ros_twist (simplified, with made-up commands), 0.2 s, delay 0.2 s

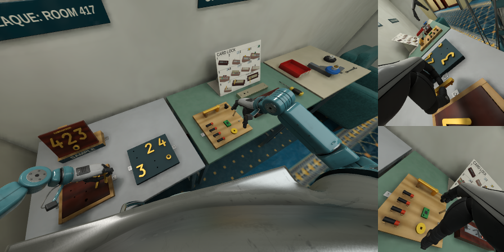R 412 -355 189, 0 0 -100, 100 0 0, 96, tips 15 -12 123, 21 106 124, 4 106 125. L 324 315 64, 4 -9 -100, -31 94 -10, 0, tips 17 -34 106, 19 -55 108, 7 -45 63. Base. Camera 93 -18 676, 55 -14 -82, -25 -97 0

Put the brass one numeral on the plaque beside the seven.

right_twist: {linear: {x: 0.000, y: 0.000, z: 0.000}, angular: {x: 0.00, y: 0.00, z: 0.00}}
right_gripper: {position: 0.096}
right_thumb: {thumb_x: 0.000, thumb_y: 0.000, thumb_z: 0.000}
right_index: {index_x: 0.000, index_y: 0.000, index_z: 0.000}
right_middle: {middle_x: 0.000, middle_y: 0.000, middle_z: 0.000}
left_twist: {linear: {x: -0.018, y: 0.193, z: -0.029}, angular: {x: -0.02, y: 0.00, z: 0.05}}
left_gripper: {position: 0.000}
left_thumb: {thumb_x: 0.000, thumb_y: 0.000, thumb_z: 0.000}
left_index: {index_x: 0.000, index_y: 0.000, index_z: 0.000}
left_middle: {middle_x: 0.000, middle_y: 0.000, middle_z: 0.000}
cmd_vel: {linear: {x: 0.000, y: 0.000}, angular: {z: 0.00}}
